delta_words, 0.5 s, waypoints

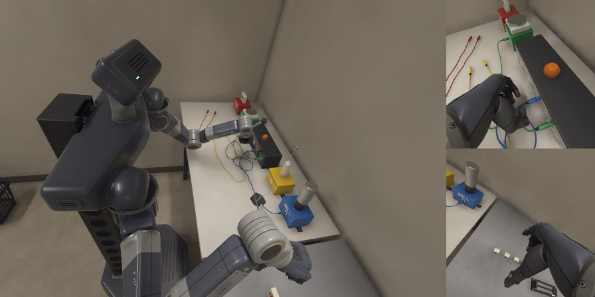R 228 568 209, 0 100 0, 99 0 11, 72, tips 15 -12 123, 16 105 124, 6 44 74, -10 40 66, -21 39 60. L 271 788 925, 45 88 -13, 20 -24 -95, 12, tips 17 -28 106, 17 -67 108, 6 -43 73, -10 -40 63, -22 -40 58. Base. Camera 872, 9 66 74, 99 -14 0

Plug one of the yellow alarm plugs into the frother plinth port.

R right 0 tipaway 0 close 1t500500500i500500500m500500500r500500500l500500500 L left 20 up 24 near 6 tipaway 0 close 1t499501500i500500500m500500501r500500503l501501500 B500500500
